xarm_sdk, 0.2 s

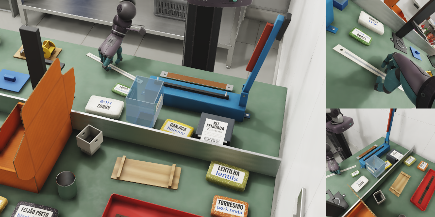R 391 -407 825, 1 0 -100, 81 -59 0, 18, tips 17 24 107, 17 70 107, 6 44 74, -10 40 66, -21 39 60. Base. Camera 1840 -242 2055, -70 2 -71, 0 100 4
arm.set_servo_cartesian([391.0, -407.1, 825.0, 179.8, -0.4, 54.0])
arm.set_gripper_position(159)
arm.move_thumb(16.6, 23.9, 106.6)
arm.move_index(17.1, 70.0, 107.4)
arm.move_middle(6.2, 43.7, 74.3)
arm.move_ring(-9.8, 40.0, 66.5)
arm.move_little(-20.9, 38.7, 59.7)
base.move(0.0, 0.0, 0.0)

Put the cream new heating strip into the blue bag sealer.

arm.set_servo_cartesian([391.6, -406.4, 813.8, 179.7, -0.4, 54.0])
arm.set_gripper_position(161)
arm.move_thumb(16.7, 23.0, 106.6)
arm.move_index(16.9, 70.5, 107.5)
arm.move_middle(6.5, 43.7, 74.6)
arm.move_ring(-9.9, 40.1, 66.8)
arm.move_little(-21.2, 38.7, 59.3)
base.move(0.2, 0.0, 0.0)
